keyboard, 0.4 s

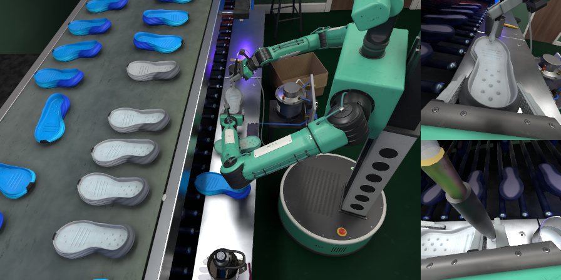R -5 1115 1282, -79 61 1, 0 -1 100, 15. L -9 1198 1118, 11 40 91, 99 1 -13, 92. Base. Camera 1920, -8 78 62, 99 11 0

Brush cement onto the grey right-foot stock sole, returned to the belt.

R> d10 r2 s113 x14 L> x1
